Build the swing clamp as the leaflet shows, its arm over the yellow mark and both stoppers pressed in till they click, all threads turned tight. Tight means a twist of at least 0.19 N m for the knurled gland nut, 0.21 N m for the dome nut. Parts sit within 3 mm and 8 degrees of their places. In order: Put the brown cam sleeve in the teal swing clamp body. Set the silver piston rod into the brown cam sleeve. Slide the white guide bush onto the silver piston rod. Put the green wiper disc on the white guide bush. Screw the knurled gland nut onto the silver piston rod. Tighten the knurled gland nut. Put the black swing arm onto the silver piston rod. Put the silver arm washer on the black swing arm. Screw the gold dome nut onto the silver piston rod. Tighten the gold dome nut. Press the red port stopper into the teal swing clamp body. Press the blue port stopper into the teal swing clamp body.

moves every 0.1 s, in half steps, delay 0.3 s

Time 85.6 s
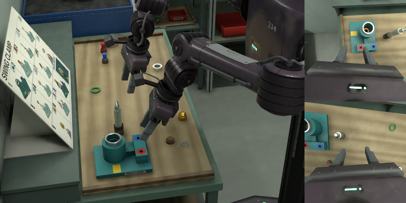C536 R479717572472596502475491596056e512630643 L489717514453588503505499600046e561642453

R525524604493520511500 L474516588501520506500
R524522598493518511500 L478514574501514504500
R520518570495514509500 L486508546501508504500
R514514542499508504500 L495504521500504502500
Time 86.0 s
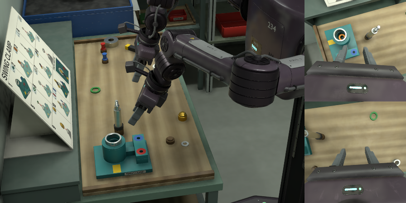C536 R483722593464593502492494599056e521639660 L483721534452587512523500597046e552644463

R510510529500506502500 L499500508
R507510523498506502500 L499500508502502502500
R508514529499506504500 L499500510
R508520529e536532515 L501500508
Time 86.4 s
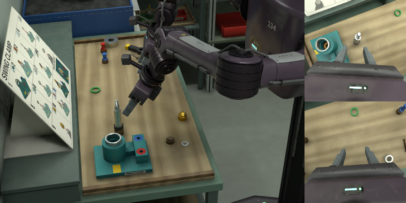C536 R486727609459591502502499600056e536655676 L479723546451586515530501595046e547647471

R507520521498504502500e526516511
Re511500505
R504502499
hold
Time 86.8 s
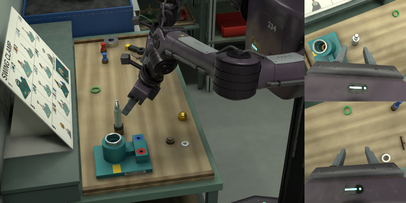C536 R488731616457590503506500600056e546665681 L479724548450585516531500595046e546647472

hold
hold
hold
R503498495
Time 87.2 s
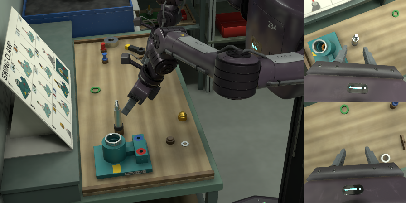C536 R488732616456590503507500600056e547665681 L479724548451585516531500595046e546647472

R503498494 L502498500
R503498495
R504498497
L504498499
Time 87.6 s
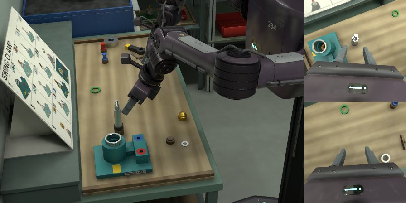C536 R488732616456590503507500600056e546664681 L479724548451585516531500595046e546647472

hold
R507500507500498500500 L496504501
R515504522500494500500 L482518504
R524512541500486500500e590530520 L473528508
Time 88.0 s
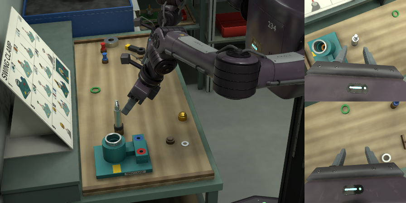C536 R488732616456590503507500600056e546664681 L479724548451585516531500595046e546647472

R531518560500476500500e637522523 L471530510
R537520574500470500500e659514510 L475524508500500500460
R537518574500466502500e654516492 L484518504500500500460
R536518568500466502500e626516478 L490508501500500500460
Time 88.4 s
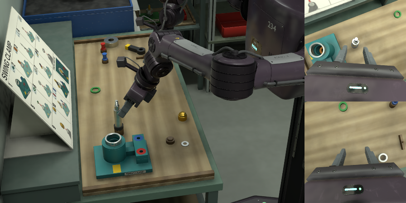C536 R490733620457590500501500600056e557669684 L475728549451586516531500595046e544649475

R533516562500472502500e599512474 L496502499500500500460
R528514553500480502500 L500500498500500502471
R519512538500486502500
R513506522500492502500 L502500500500500500500
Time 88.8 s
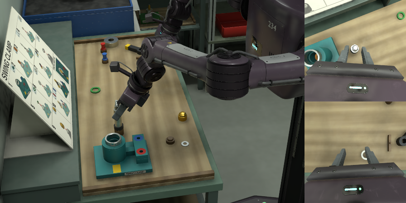C536 R499738638458590489475500597056e595673681 L470732551451586516531500595022e542652479

R507502509
hold
hold
hold
